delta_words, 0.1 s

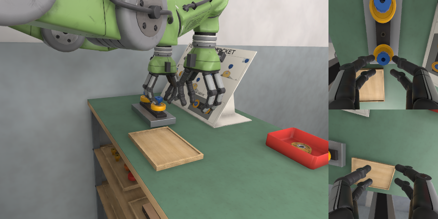R 101 187 591, 0 100 0, 67 0 -74, 54, tips 18 -35 146, 18 35 146, -18 35 146, -18 -35 146. L -1 231 759, 0 100 0, 91 0 41, 38, tips 18 27 147, 18 -27 147, -18 -25 146, -18 25 146. Base. Camera 323, 2 33 94, 100 -5 0

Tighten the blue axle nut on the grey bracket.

R right 0 open 1t500499500i500501500r500499500 L right 7 away 6 ccw 31 close 1t500500500i500500500m500500500r500501501 B500500500
